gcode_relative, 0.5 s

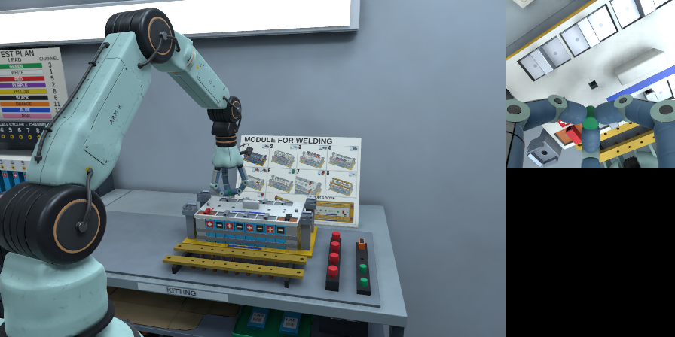R 516 -104 147, -1 -1 -100, -87 -50 1, 10, tips 0 -13 132, 11 6 132, -12 7 132. Base. Camera -453 -438 526, 93 25 -28, 25 -97 -3

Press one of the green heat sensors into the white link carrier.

G91 G1 X6.8 Y29.2 Z-22.6 A0.0 B0.0 C0.0 S0.0
M100 (index) 1.1 1.0 1.0
M100 (middle) -1.0 0.0 1.0
